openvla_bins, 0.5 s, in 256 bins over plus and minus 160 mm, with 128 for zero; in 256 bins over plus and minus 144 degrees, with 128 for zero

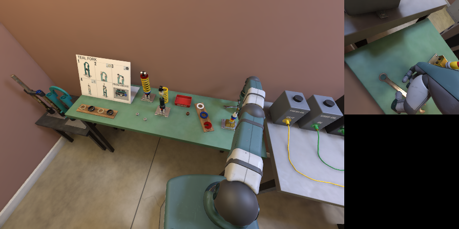R 492 -62 1027, 0 9 100, -8 99 -9, 16, tips 17 26 107, 17 70 107, 7 44 73. Base. Camera 798, 0 -60 -80

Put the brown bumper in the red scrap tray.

125 121 103 128 128 128 40 128 128 128 128 123 128 128 128 129 128 128 128
